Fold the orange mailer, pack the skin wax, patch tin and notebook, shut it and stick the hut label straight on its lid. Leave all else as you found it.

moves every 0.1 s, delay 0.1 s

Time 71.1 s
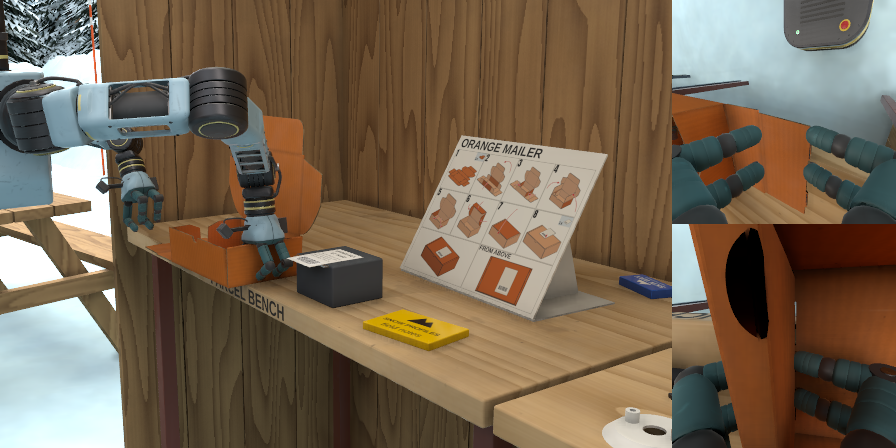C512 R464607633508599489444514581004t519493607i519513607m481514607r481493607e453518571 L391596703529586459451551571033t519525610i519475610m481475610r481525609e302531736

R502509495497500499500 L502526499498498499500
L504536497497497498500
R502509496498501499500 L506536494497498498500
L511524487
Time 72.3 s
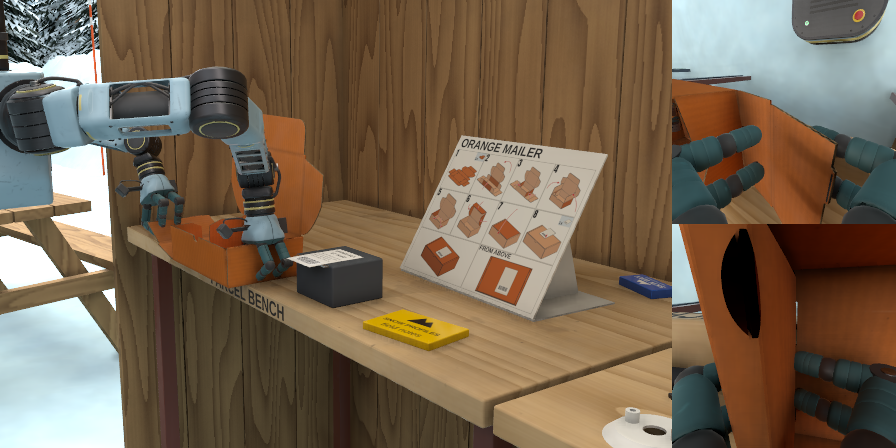C512 R465608633510599487444516581004t519493607i519513606m481514606r481493607e453518572 L405594698530586459449551570034t519525610i519475610m481475610r481525609e314534737

L529449470503500502500
L531455460505500504500
L534463454508500505500
L536474451510500507500
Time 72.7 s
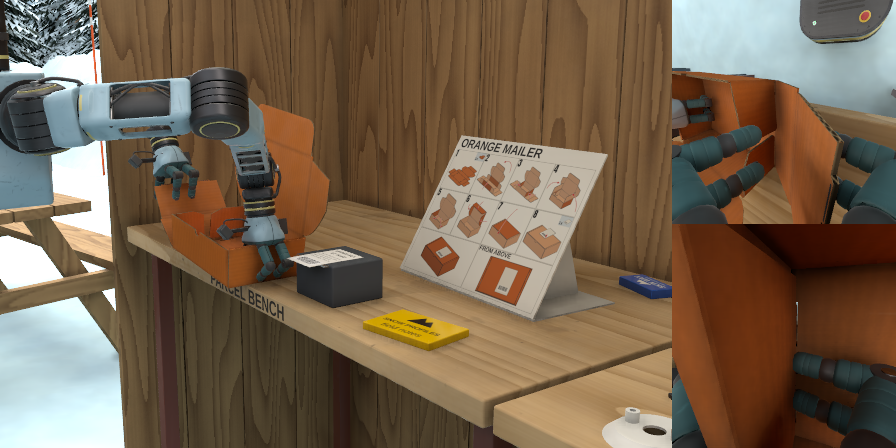C512 R465608633510599487444516581004t519492607i519513605m481513605r481493607e453518572 L414578689527588462448547571034t519525610i519475610m481475610r481525609e326528737

L536484450511500508500
L532494454512500509500
L525501463511500508500e554486469
L506502491503500502500e512494493
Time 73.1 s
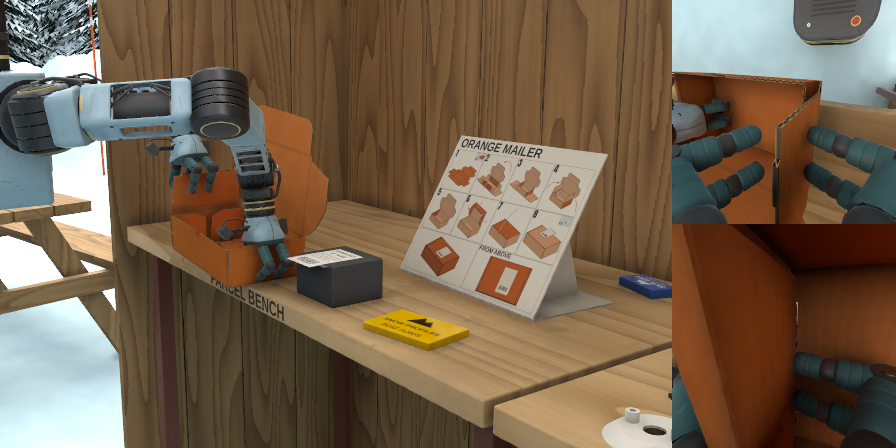C512 R465608633510599487444516581004t519492607i519513605m481513605r481493607e453518572 L425573674518595474444532576034t519525610i519475610m481475610r481525609e348523730

L485500520494500494500
L467504546487500490500t500499499
L458509558485500489500
R500507497499500500500 L456516561487500491500
